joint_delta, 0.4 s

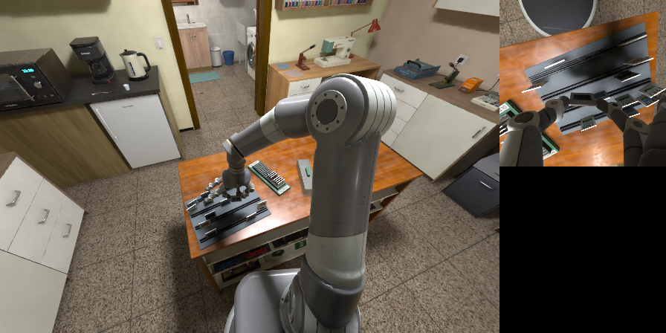R joints 12 28 38 117 -34 47 -65, 501 180 134, 0 6 -100, -2 100 6, 45, tips 0 -35 176, 30 126 156, 0 34 179, -30 126 156. Torso joints 763. Camera 19 152 832, 68 -5 -73, -7 -100 0

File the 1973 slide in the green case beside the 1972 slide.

R474503403459548493741485t500506499i500499501m500490498r500499500
